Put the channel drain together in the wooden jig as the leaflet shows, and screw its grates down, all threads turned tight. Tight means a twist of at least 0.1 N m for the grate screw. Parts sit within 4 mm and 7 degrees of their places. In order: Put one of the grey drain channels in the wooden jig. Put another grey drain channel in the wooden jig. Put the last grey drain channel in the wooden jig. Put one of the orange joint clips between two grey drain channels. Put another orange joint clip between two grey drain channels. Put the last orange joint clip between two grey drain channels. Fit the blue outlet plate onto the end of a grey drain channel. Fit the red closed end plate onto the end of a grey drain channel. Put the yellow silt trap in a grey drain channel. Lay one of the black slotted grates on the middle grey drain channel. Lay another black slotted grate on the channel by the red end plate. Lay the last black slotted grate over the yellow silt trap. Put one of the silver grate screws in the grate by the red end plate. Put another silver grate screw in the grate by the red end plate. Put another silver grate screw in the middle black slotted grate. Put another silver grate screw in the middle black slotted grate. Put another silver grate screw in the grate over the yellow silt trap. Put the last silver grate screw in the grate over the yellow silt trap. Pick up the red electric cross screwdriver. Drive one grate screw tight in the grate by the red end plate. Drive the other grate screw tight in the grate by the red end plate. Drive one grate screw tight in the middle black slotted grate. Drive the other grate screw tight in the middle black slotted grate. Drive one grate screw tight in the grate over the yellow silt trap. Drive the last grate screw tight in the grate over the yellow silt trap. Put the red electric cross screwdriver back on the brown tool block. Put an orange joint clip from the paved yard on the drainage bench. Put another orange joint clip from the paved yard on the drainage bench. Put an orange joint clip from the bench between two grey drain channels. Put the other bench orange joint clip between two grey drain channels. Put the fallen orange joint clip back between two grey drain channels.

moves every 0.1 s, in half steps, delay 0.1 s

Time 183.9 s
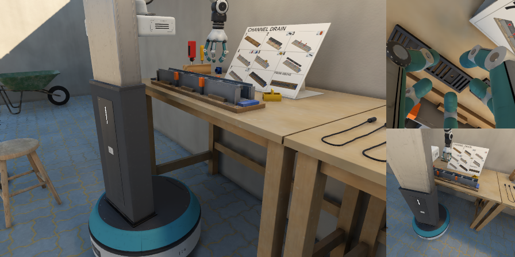C520 R528529607494600505540507409050t500465646i529491647m519526647r481526647l469490646e485379579

R507506616508438500500
R509504615510438499500
R510504613510438498500
R510506611510438498500
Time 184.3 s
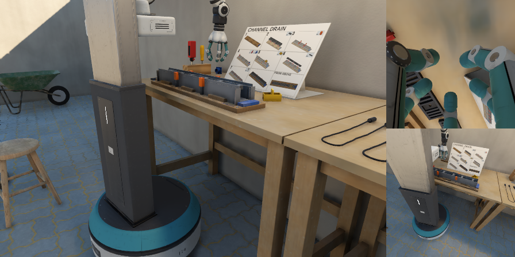C520 R530530633492599507578510438050t500465646i529491647m519526647r481526647l469490646e487386592

R510506613510438498500
R512506612510436498500
R512508612510436498500
R514508612512436497500
